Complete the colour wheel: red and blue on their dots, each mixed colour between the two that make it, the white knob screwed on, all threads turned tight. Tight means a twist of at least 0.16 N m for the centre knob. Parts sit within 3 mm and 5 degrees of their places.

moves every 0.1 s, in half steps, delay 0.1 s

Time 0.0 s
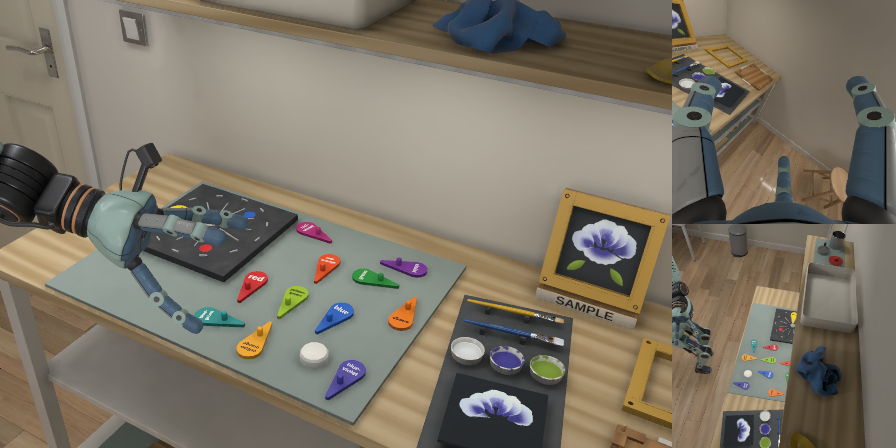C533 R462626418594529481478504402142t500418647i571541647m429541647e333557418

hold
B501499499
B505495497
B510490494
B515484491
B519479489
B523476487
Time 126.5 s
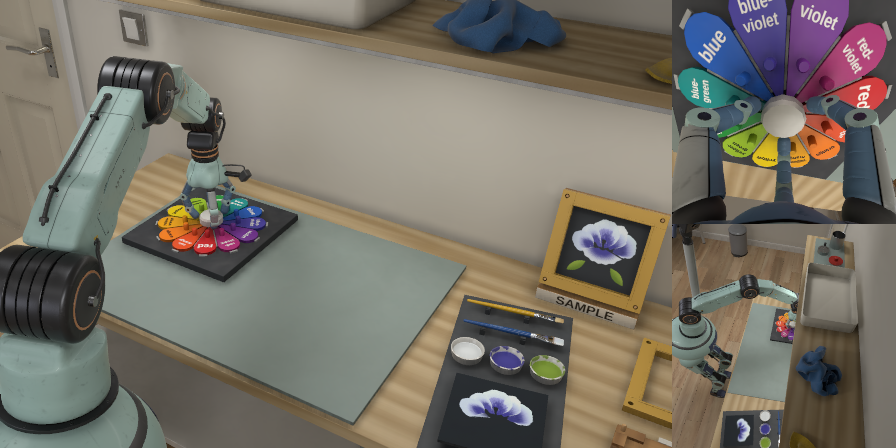C533 R427719594500600500439500421059t500462646i533519646m468519646e417612519

R500500500500464500500
R500500500500486500500
hold
hold
R500500500500504500500t500504500i496498500m504498500
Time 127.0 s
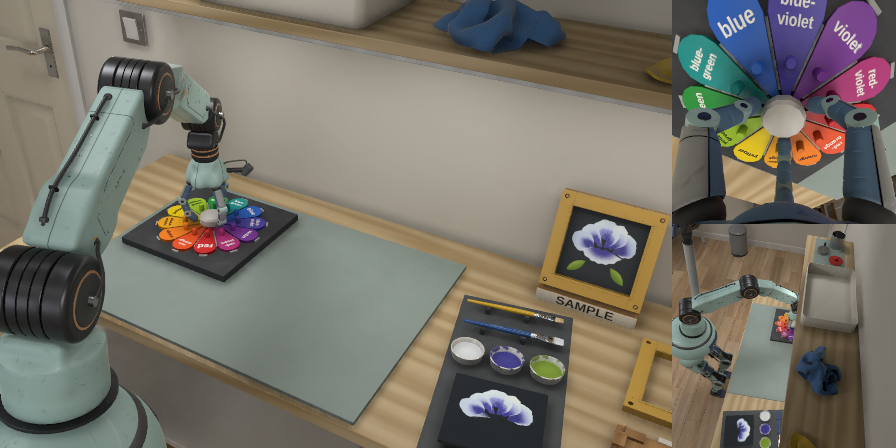C533 R427719594500600500459500409059t500462646i533519646m468519646e417613519

R500500500500506500500
Rt500504500
R500500500500504500500t500504500i497498500m503498500
R500500500500506500500t500499500i497498500m500499500
R500500500500510500500i497498500m499500500
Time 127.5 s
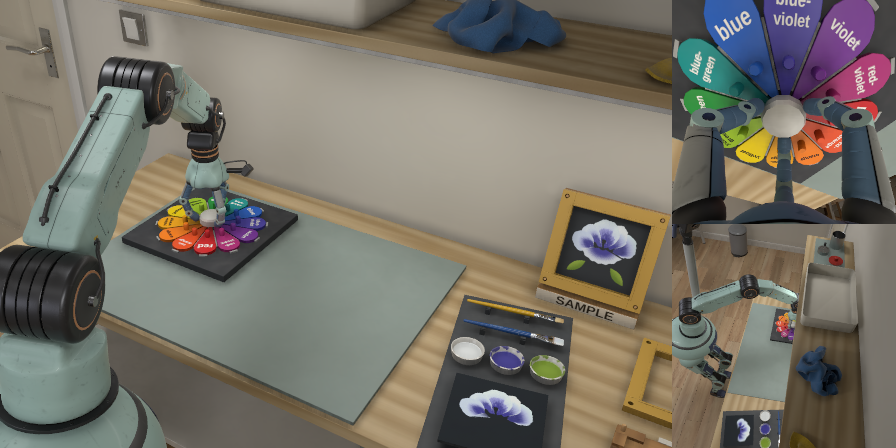C533 R427719594500600500456500410051t500466646i529517646m471517646e417613519

R500500500500532500500t500503499i497498499m504497499
R500500500500558500500t500509498i490495497m511494497
R500500500500580500500t500514496i484492494m517490494
R500500500500596500500t500513496i483492494m517490494
R500500500500602500500
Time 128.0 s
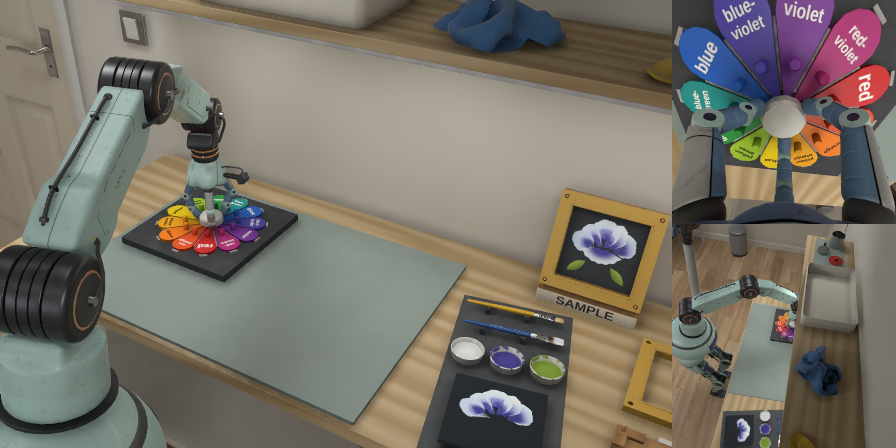C533 R427719594500600500423500436048t500468646i528515646m472517646e417613519

R500498500500604500500
R500498500500606500500
R500498500500604500500
R500498500500604500500
R500500500500604500500
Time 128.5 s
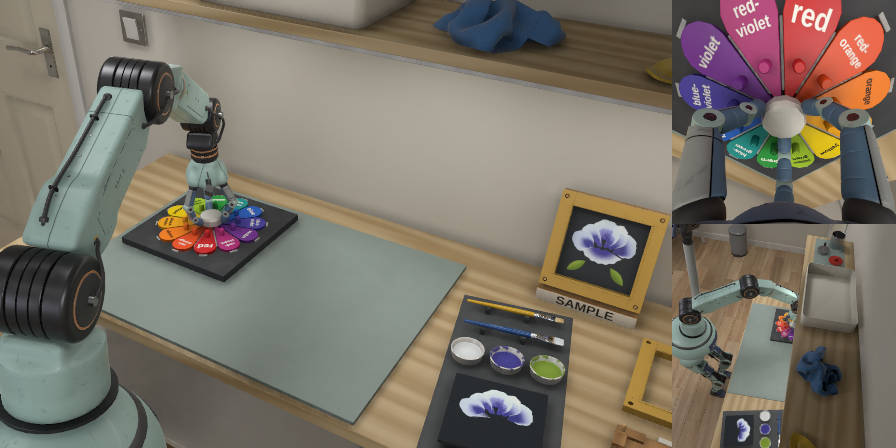C533 R427719594501600500408501538047t500468646i527515646m472517646e417613519

R500500500502604501500
R500498500502606501500
R500498500500606500500
R500500500500604500500
R501498498502604501500
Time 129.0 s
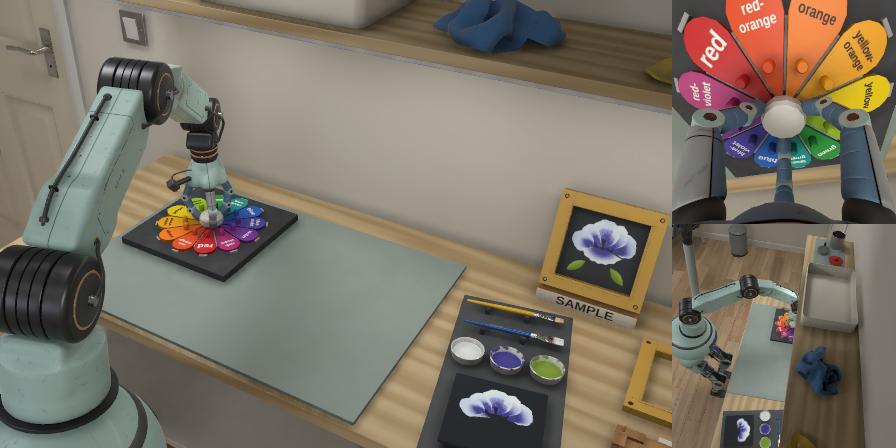C533 R427719594501600499482501598047t500468646i527515646m472517646e416613519

R503498499502604501500
R503500499500606500500
R501498498500604500500
R501498498500602500500
R501500498502606501500
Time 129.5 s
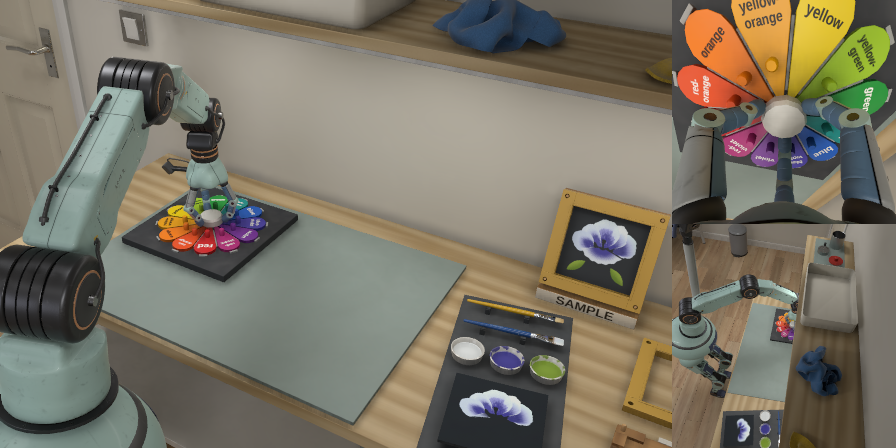C533 R427719594501600500565500576047t500468646i528515646m473517646e417613519

R501498498502604501500
R501498498500604500500
R501500498500604500500
R501498498500606500500
R501498498500606500500
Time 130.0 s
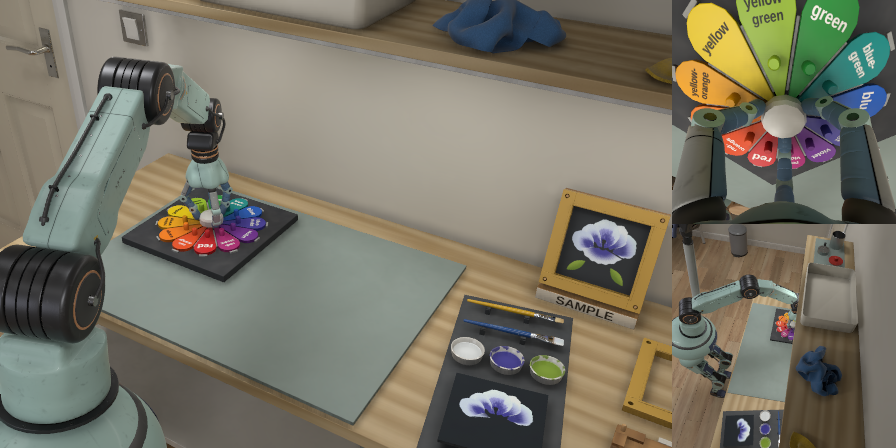C533 R427719594500600500599500487047t500468646i528515646m473517646e417613519

R500500500500606500500
R500498500500604500500
R501498498500600500500
R500500500500590500500
R498498499500576500500
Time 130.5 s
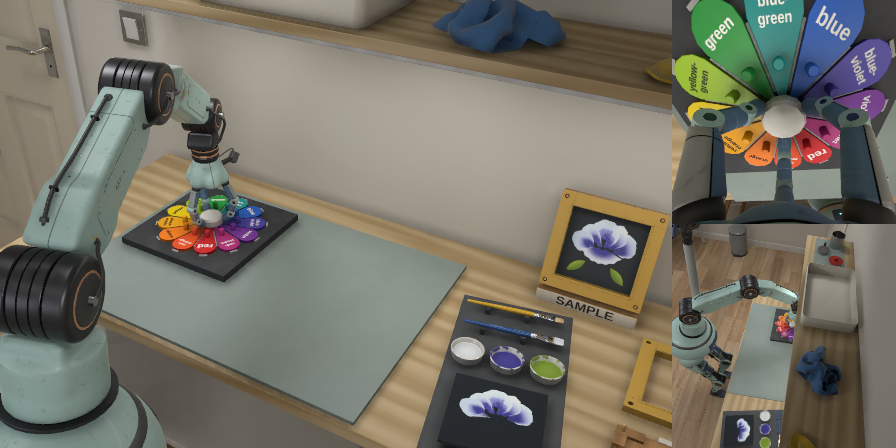C533 R427719594500600500535500406047t500468646i528515646m473516646e417613519

R498498499500544500500
Ri483493493
hold
hold
R500498500500498500500t500506498i491497497m508495497
R500498500500496500500t500499500i500500501m501500500
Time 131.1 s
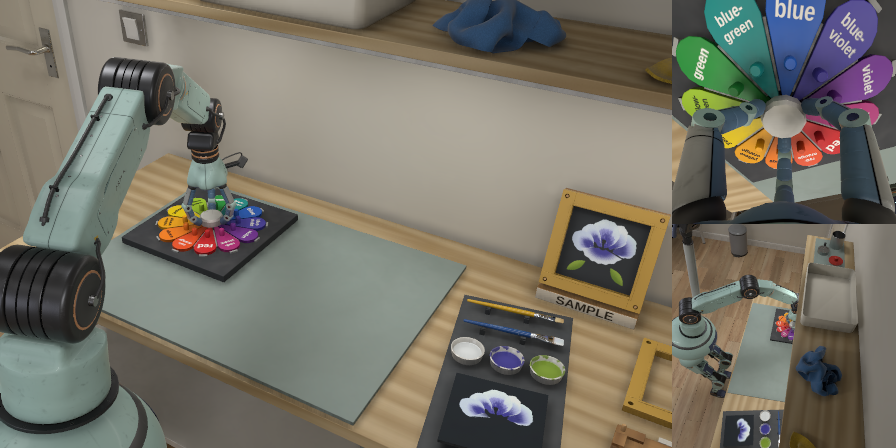C533 R427719594500600500509500400047t500468646i528515646m473516646e417613519

R500498500500494500500t500498500i502501500m498501500
R498498499500490500500t500496500i504502500m497502500
R500500500500470500500
R500500500500444500500
R501502498500420500500i502501500m498501500
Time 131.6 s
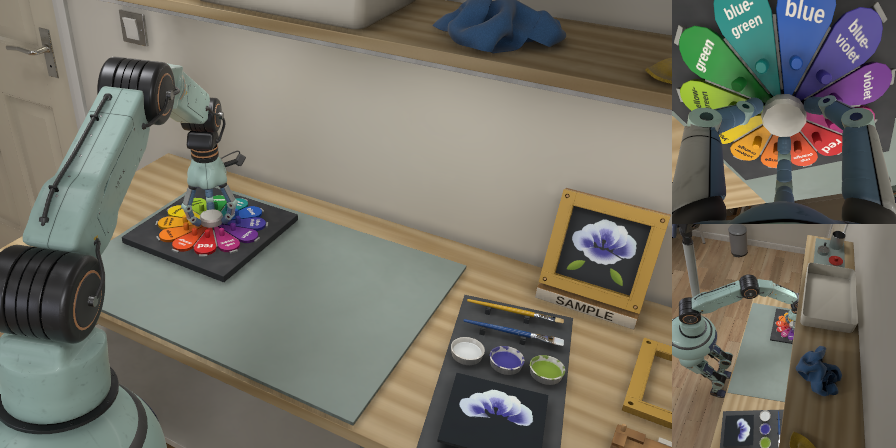C533 R427719594500600500517500401054t500465646i531517647m470518646e417613519

R500500500500402500500t500499500i501501500
R500500500500396500500i501501500
R500500500500396500500t500499501m499500500
R500500500500394500500
R500500500500396500500i500501500
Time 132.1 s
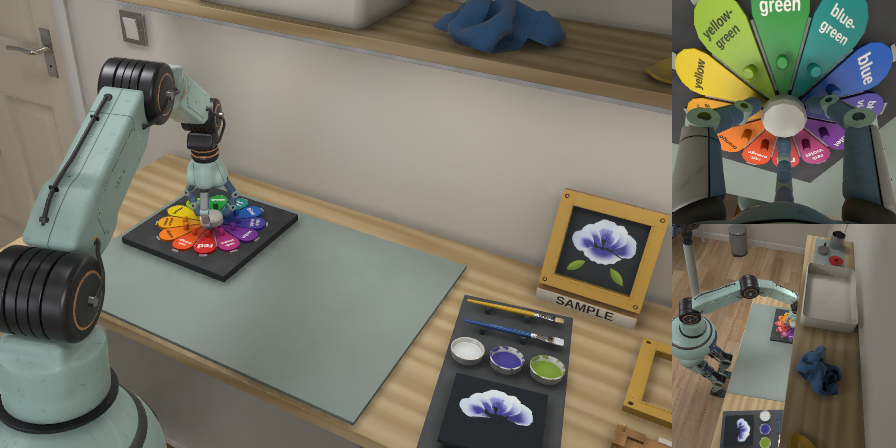C533 R427719594500600500590500456058t500463646i533518647m468519646e417613519

R500500500500396500500
R500500500500394500500
R500500500500394500500
R500500500500396500500
R500500500500394500500
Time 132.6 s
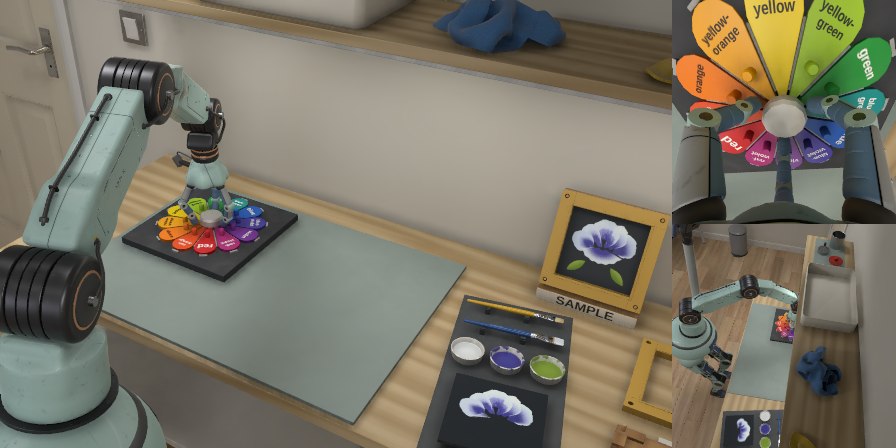C533 R427719594500600500586500551059t500462647i533519647m468519647e417613519

R500500500498394499500
R500500500498392499500
R500500500500392500500
R500500500500394500500
R500500500500398500500
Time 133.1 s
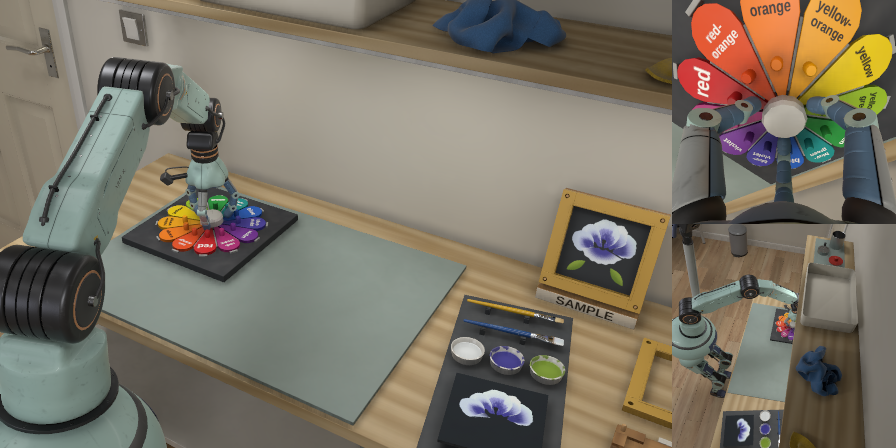C533 R427719594500600500501500600059t500462647i533519647m468519647e417613519

R500500500500394500500
R500500500500392500500
R500500500500392500500
R500500500500392500500
R500500500498396499500
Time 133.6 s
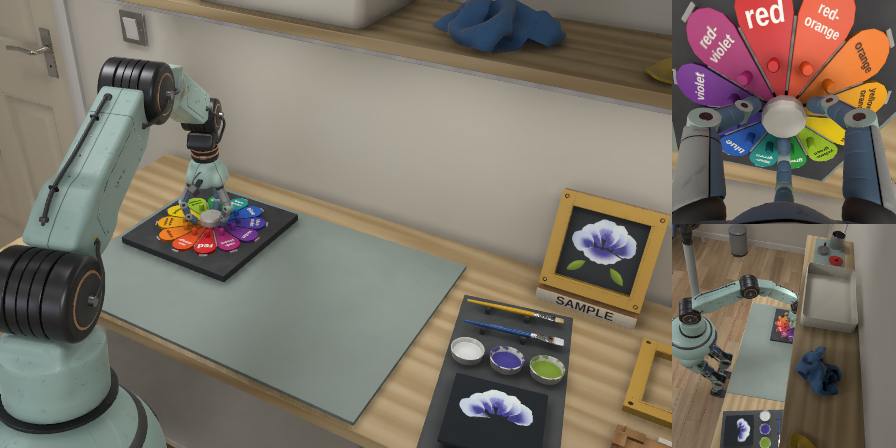C533 R427719594500600500417500555059t500462647i533519647m468519647e417613519

R500500500499396497500
R500500500500394500500
R500500500500394500500
R500500500500394500500
R500500500500396500500
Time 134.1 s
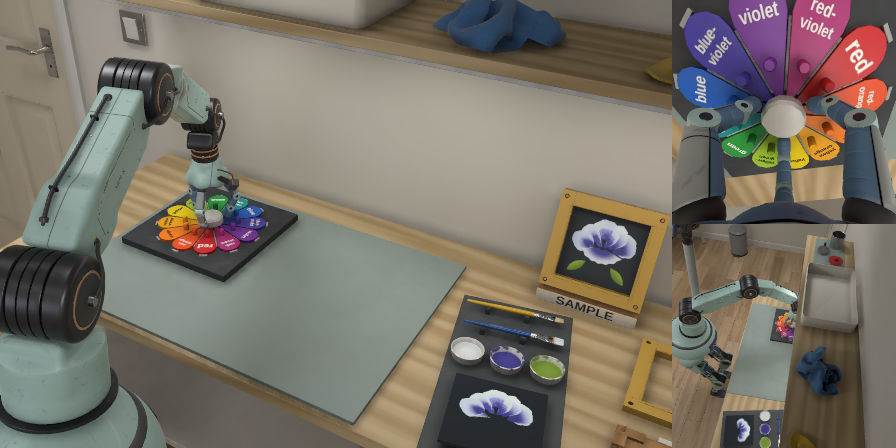C533 R427719594501600500409500460059t500462647i533519647m468519647e417613519

R500500500500414500500
R500500500500434500500
R500500500500464500500
R500500500500488500500
hold
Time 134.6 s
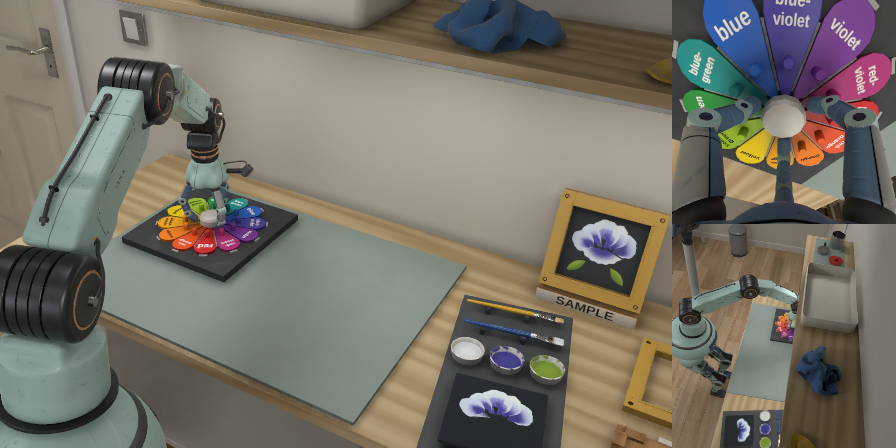C533 R427719594500600500457500410059t500462647i533519647m468519647e417613519

hold
R500500500500504500500t500506500i496497500m504498500
hold
R500500500500504500500t500506500i496498500m504498500
R500500500500506500500t500501500i496498500m504498500
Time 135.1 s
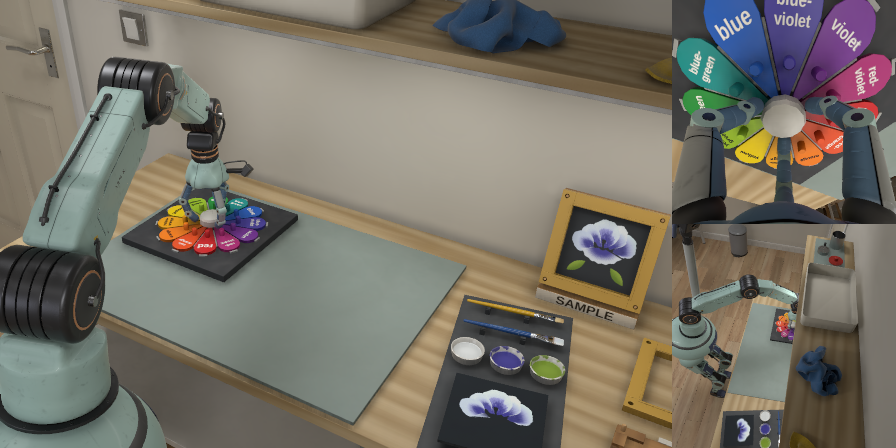C533 R427719594500600500457500410055t500465647i531518647m469518646e417613519

R500500500500506500500i496498500m500499500
R500500500500510500500t500506498i494497498m505496498
R500500500500532500500t500512496i488494496m511493496
R500500500500556500500t500516494i483491493m517490493
R500500500500580500500t500515495
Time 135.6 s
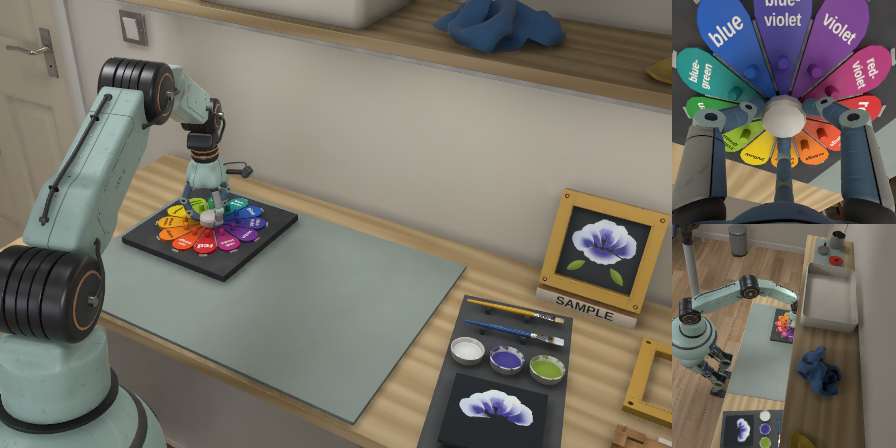C533 R427719594500600500445500417049t500467647i528516646m472517646e417613519

R500498500500596500500m516490494
R498498499500602500500
R500498500500604500500
R500498500500604500500
R500498500501604498500
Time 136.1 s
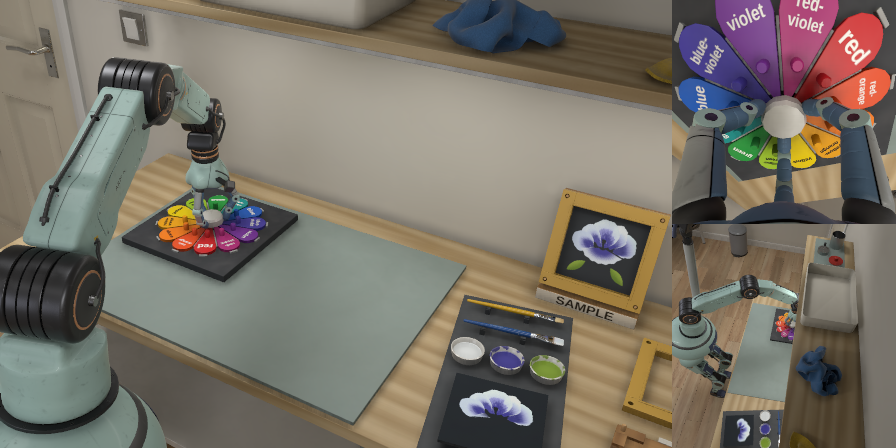C533 R427719594500600499401500490047t500468646i527516646m472517646e417613519

R500498500501604498500
R500498500502604501500
R500498500502606501500
R500498500500606500500
R500498500500606500500
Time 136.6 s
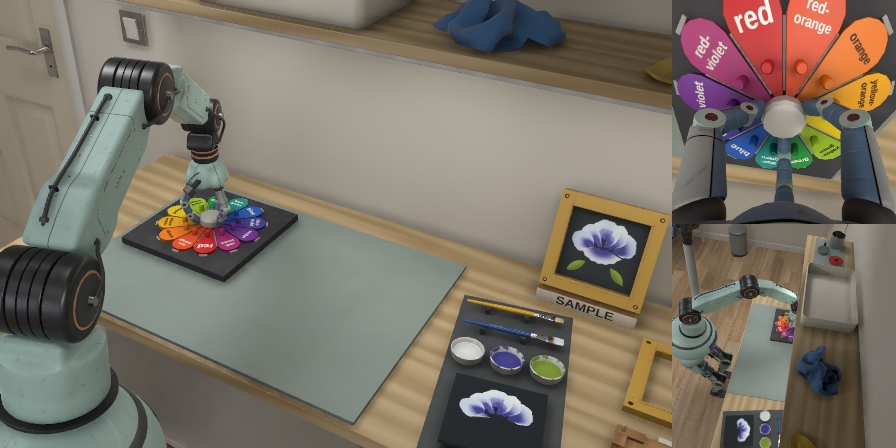C533 R427720594500600500437500577047t500469646i527516646m472517646e417613519

R500498500500604500500
R500498500500606500500
R500498500500604500500
R501498498502604501500
R501498498502606501500i485490494
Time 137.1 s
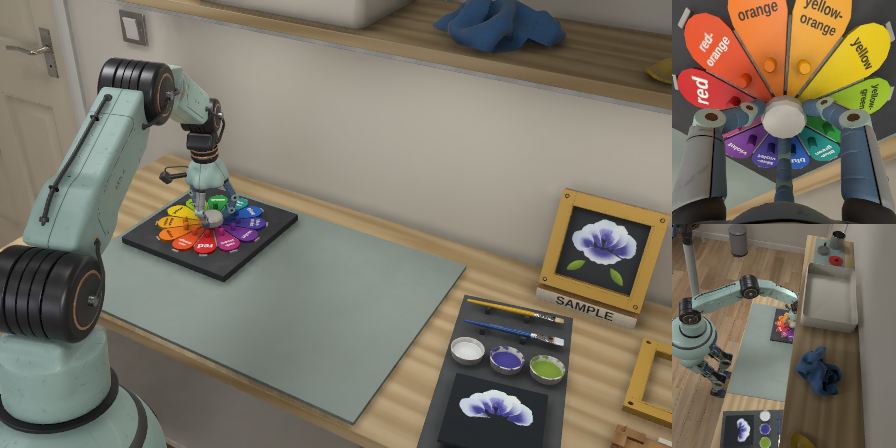C533 R427720594501600499530500595047t500469646i527516646m472517646e417613519

R501498498500604500500
R500498500500604500500
R500498500500604500500
R501498498500604500500
R501498498500606500500
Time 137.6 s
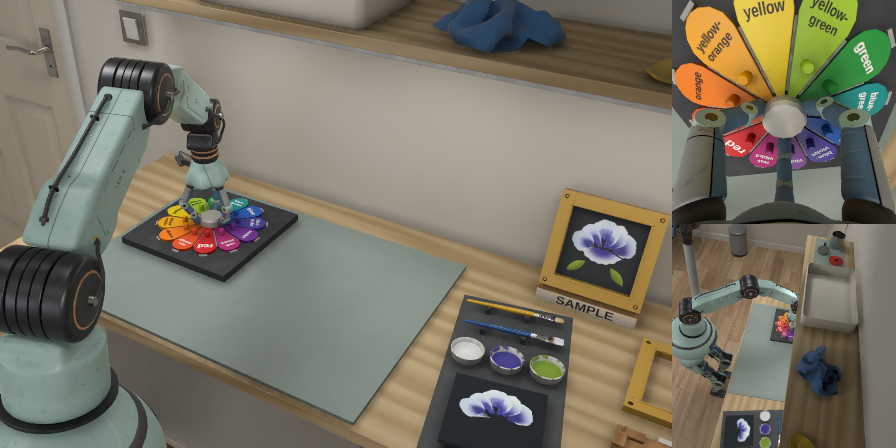C533 R427720594500600500593500536047t500469646i528515646m473517646e417613519

R501498498500604500500i483491493m514489494
R501498498500604500500
R500498500500602500500
R500498500500604500500
R501498498501604498500
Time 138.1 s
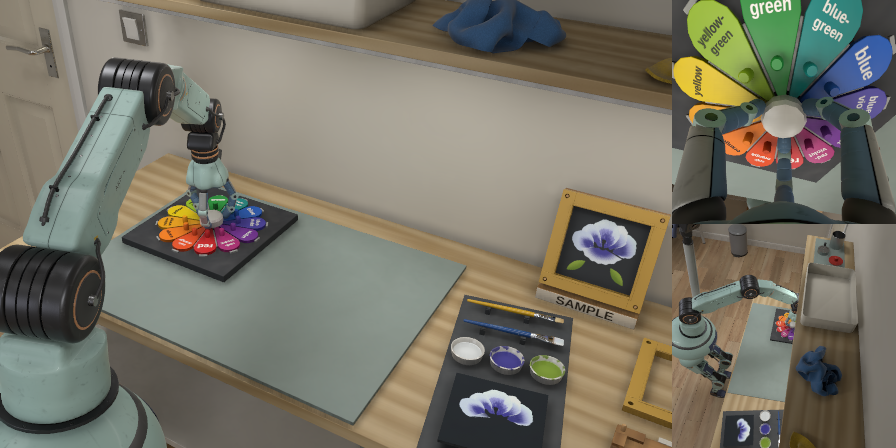C533 R427720594500600499575499434047t500468646i527515646m473516646e417613519

R501498498501592498500
R498498499500574500500
R500498500500544500500
hold
hold
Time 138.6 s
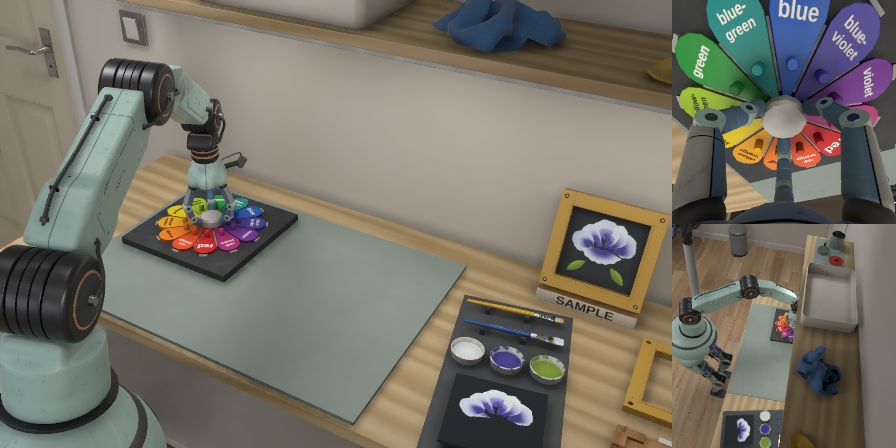C533 R427720594501600499510499400047t500468646i527516646m472516646e417613519

hold
hold
Ri485490494
R501496498
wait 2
R500496500500498500500t500507498i492495497m508495497
R500496500500496500500t500501500i500500501m501500500
R501496498500494500500t500498500i502501500m498501500
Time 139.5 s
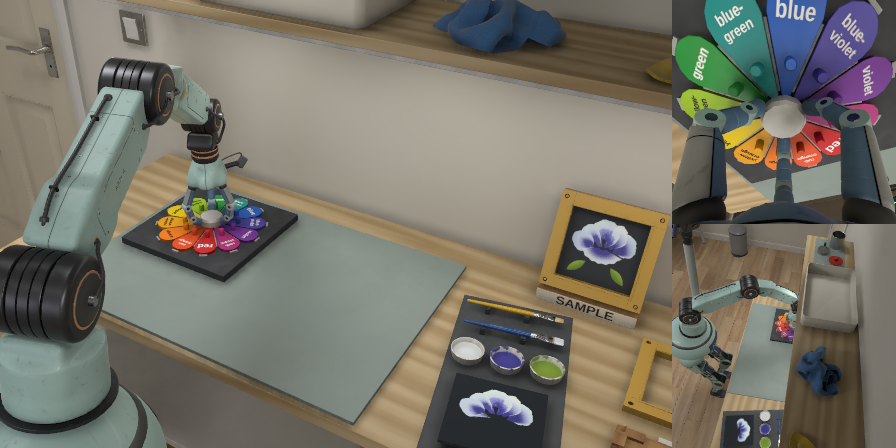C533 R427720594501600499510499400047t500468647i527516646m472516646e417613519

R501498498500490500500t500496500i504502500m497502500
R500500500500470500500t500496500m497502500
R498500499500444500500
R498500499500422500500i502501500
R500500500500410500500
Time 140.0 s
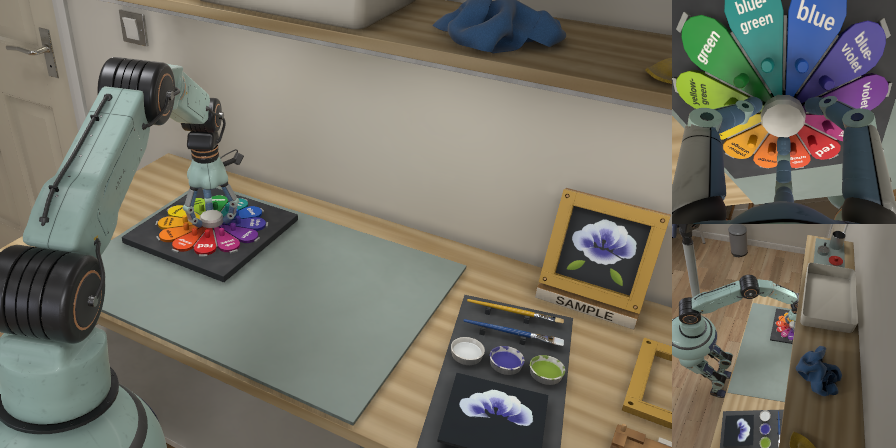C533 R427719594501600500534499406057t500463647i531518646m468518646e417613519

R500500500500404500500
R500500500500402500500i501500500
R500500500500402500500m499501500
R500500500498404499500
R500500500498404499500
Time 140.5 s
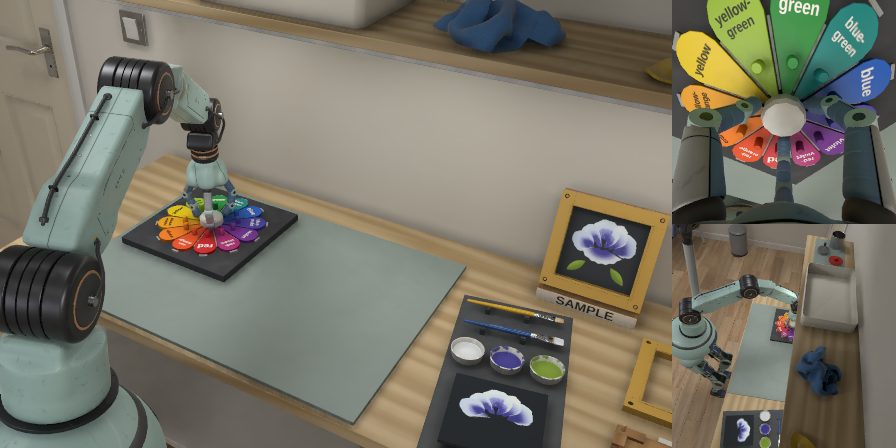C533 R427719594501600500595499470058t500463647i532519646m468518646e417612519

R500500500500402500500
R500500500500402500500
R500500500500402500500
R500500500500402500500
R500500500498402499500
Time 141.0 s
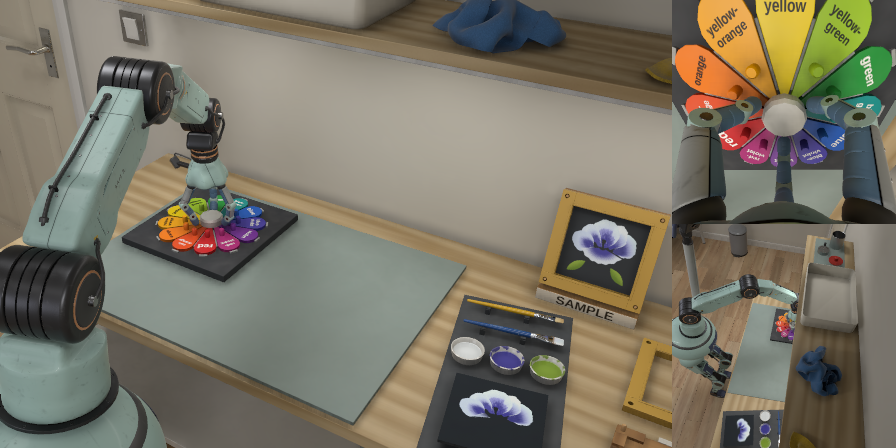C533 R427719594501600500586499551059t500463647i533519646m467519646e417612519

R500500500498402499500
R500500500500404500500
R500500500500418500500
R500500500498438499500
R500500500498464499500
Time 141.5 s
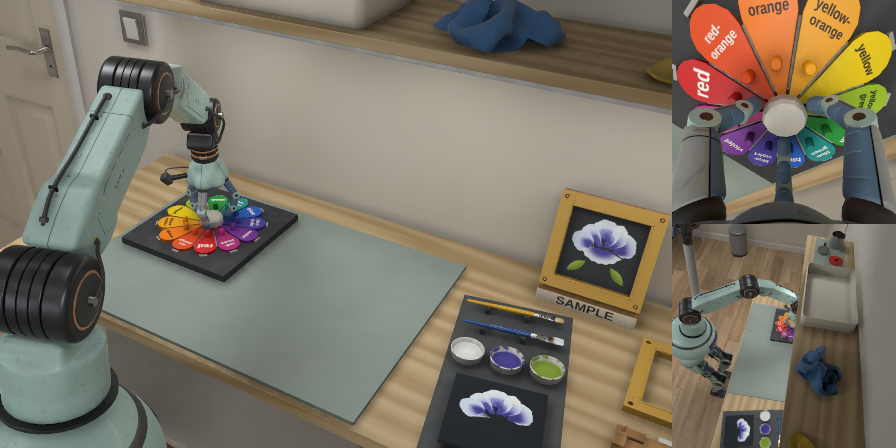C533 R427719594501600500506500600059t500463647i533519646m467519646e417612519

hold
hold
hold
hold
R500502500
hold
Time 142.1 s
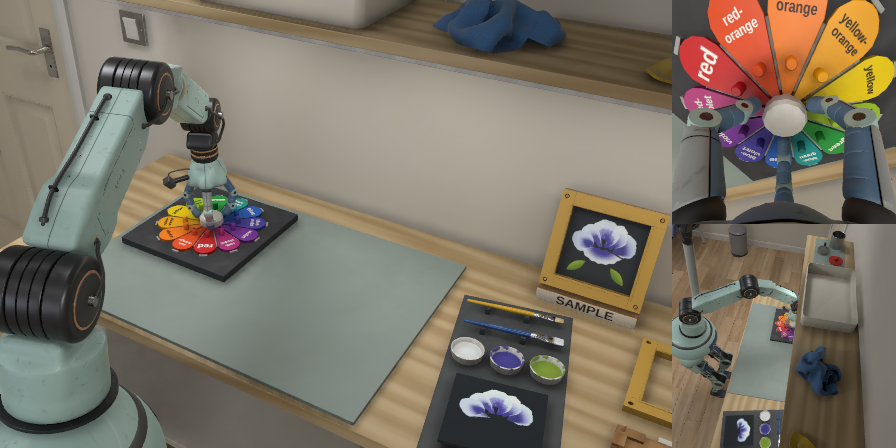C533 R427719594501600500491501600059t500463647i533519646m467519646e416613519

hold
hold
R500500500500502500500t500506500i496498500m504498500
R500500500500504500500
R500500500500506500500t500506499i496498500m504498500
Rt500506499i496498500m504498500
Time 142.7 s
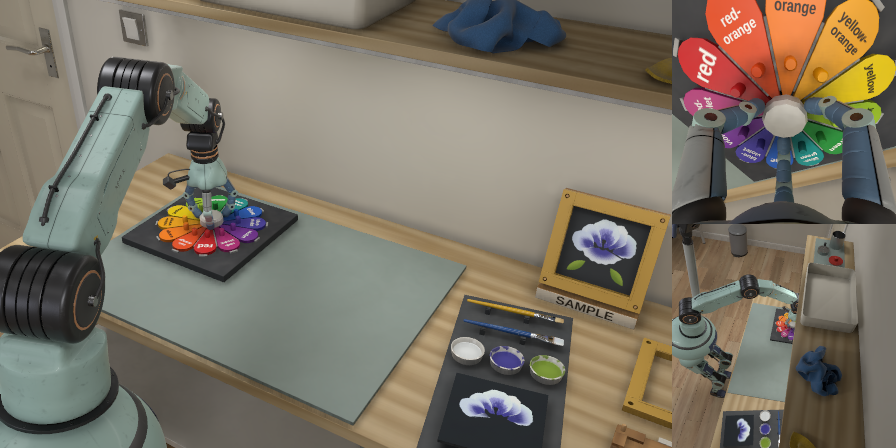C533 R427719594501600500492501600053t500467647i530517646m469518646e416613519

R500500500500504500500t500501500i500501500m504498500
R501500503502510501500t500505498i494497498m505497498
R501500503502532501500t500510497i487493496m511493496
R500500500500556500500t500515495i482490493m515490494
R500500500500570500500
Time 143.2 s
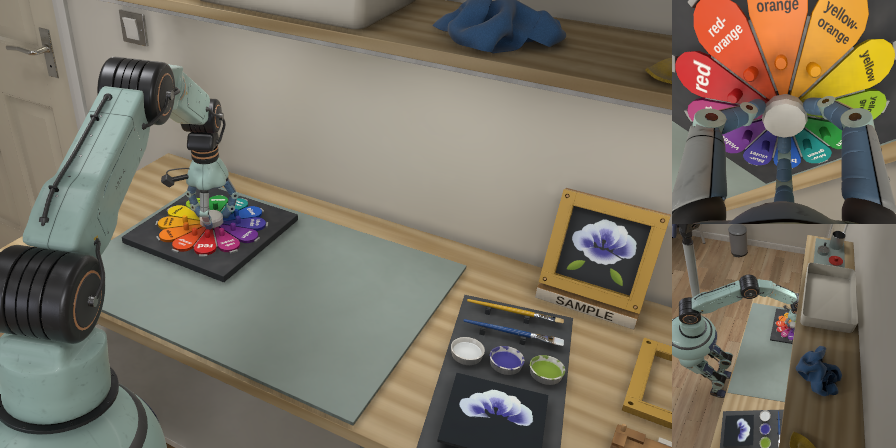C533 R427720594501600500511500599048t500468647i529516646m472516646e417613519

R500500500500576500500
R500498500500580500500
R500500500500576500500
R502500501502568501500
R502498501502558501500
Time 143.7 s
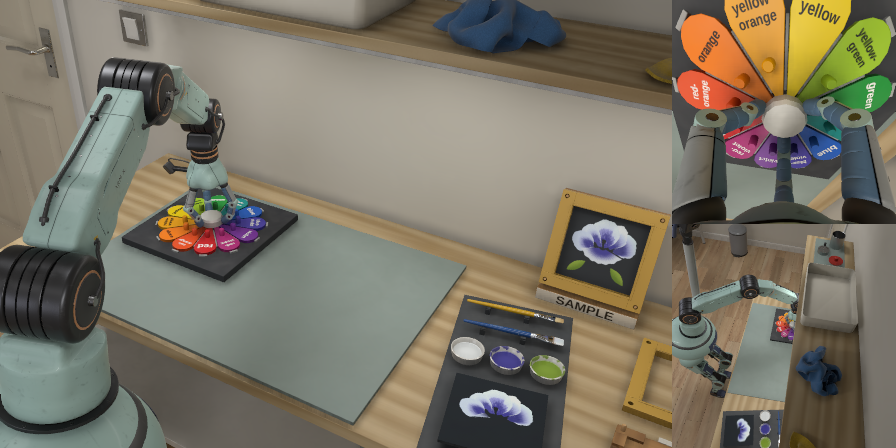C533 R427720594501600499573500568048t500469647i528516646m472516646e416613519

R502498501500552500500
R502500501500546500500
R500500500500544500500
R502498501500544500500
R502498501502544501500
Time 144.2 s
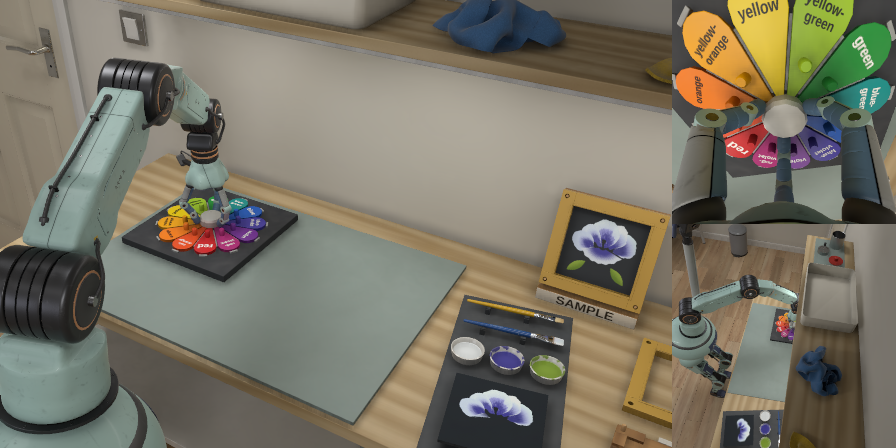C533 R427720594501600499596500527048t500469647i529516646m472516646e417613519

R502500501502546501500
R502500501500546500500
R500500500500500500500
hold
hold
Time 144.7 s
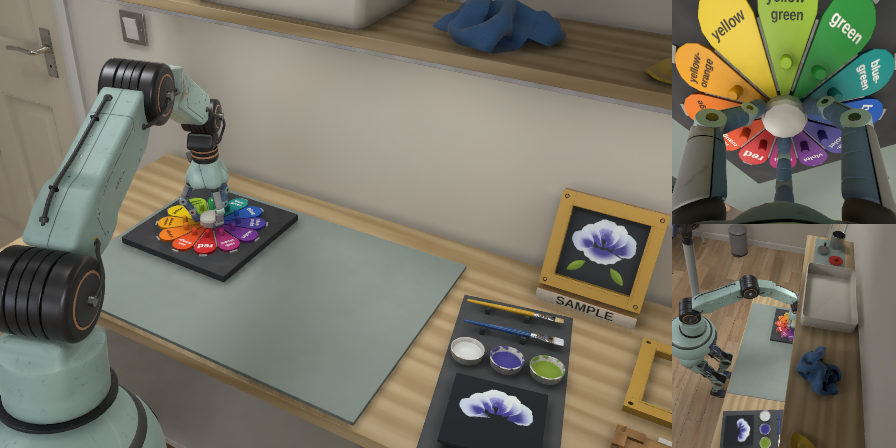C533 R427720594500600500600500505047t500469647i528517646m472515646e417613519

Ri485490494
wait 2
R500500500500506500500
R500500500500516500500
R500500500500520500500
R500500500500520500500
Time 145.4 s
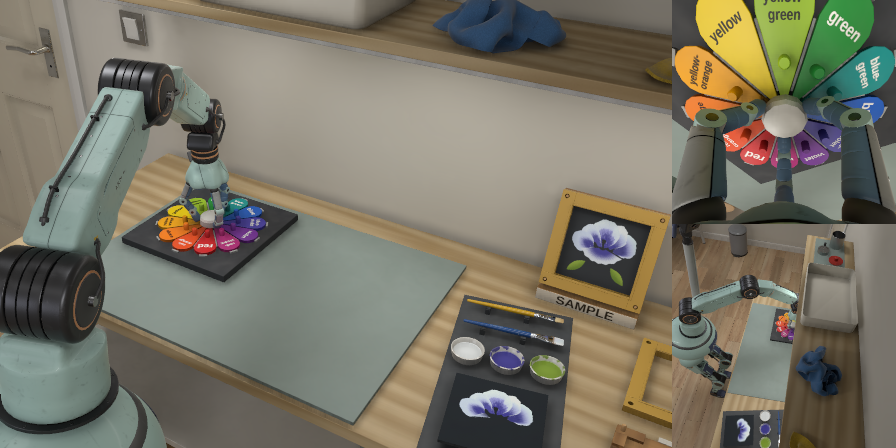C533 R427720594500600499600500498048t500469647i529515646m473517646e417613519

R502500501500514500500
hold
Ri482493494m512489495
hold
Rt500513495m511490495
Rt500507498i491497498m505494498
R502498501t500499500i501500500m500501500
R502496501t500498500i502501500m498501500
R500494500t500496500i504502500m496502500
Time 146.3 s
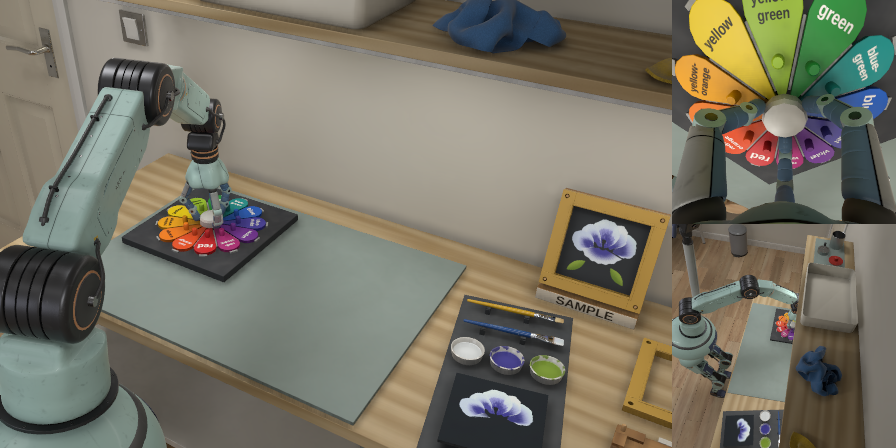C533 R427720593500600499600500491050t500467647i531514646m473518646e417613519

R500486500t500493500i505505500m493503500
R500476500t500493499i503505500m494502500
R504462497t500496500
R510446494i500502500
R532438483506498497500
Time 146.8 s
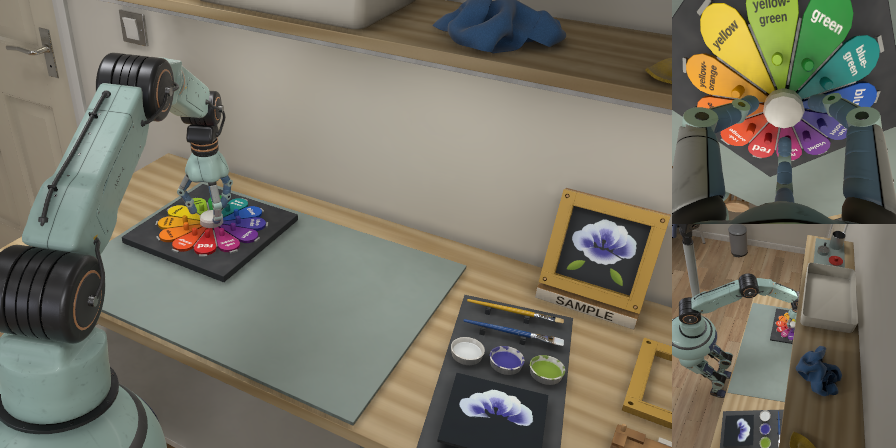C533 R428714593500600499600500490064t500459646i535519646m466521646e417610518

R560438469515496492500
R578446456522494489500m499499501
R588456452527494488500
R588464452528494486500
R590468451530494482500
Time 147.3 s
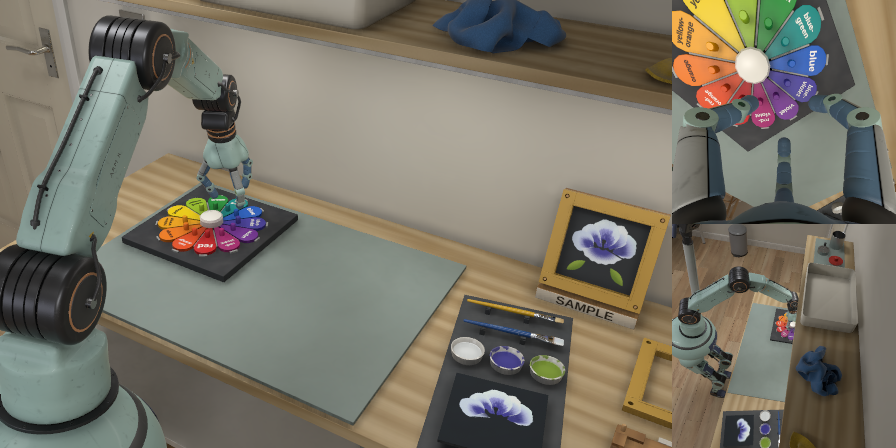C533 R444699585507598516600494494065t500459647i535520646m465520647e422590504

R581474455527494483500
R565480465523494487500
R549486477517496489500
R534492484511498492500
R519496490506500497500
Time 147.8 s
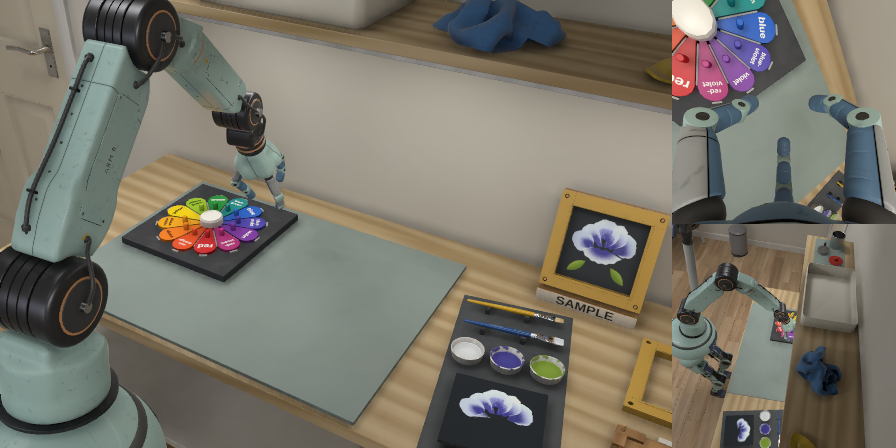C533 R465692575518590539598482496065t500459647i535520646m465520647e427579489

hold
hold
hold
hold
hold
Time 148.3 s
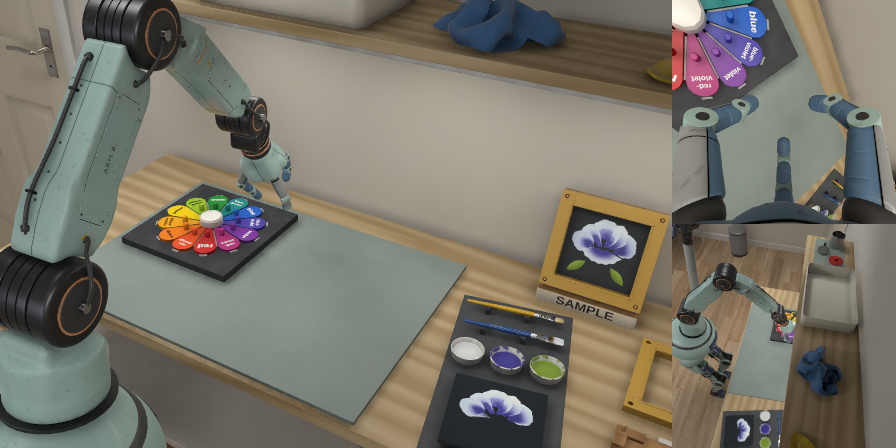C533 R467691574519589542598481496065t500459647i535520646m465520647e427578488

R499500502
hold
hold
hold
hold
hold
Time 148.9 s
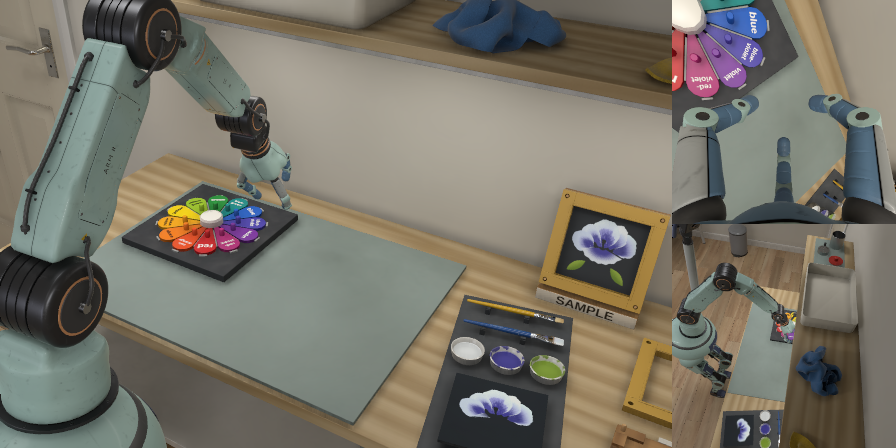C533 R467691574519589542598481496065t500459647i535520646m465520647e427578488

hold
hold
hold
hold
hold
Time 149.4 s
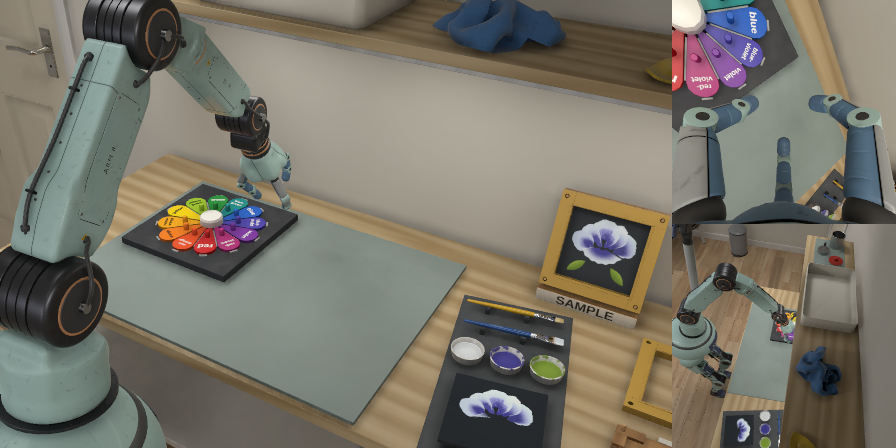C533 R467691574519589542598481496065t500459647i535520646m465520647e427578488

done
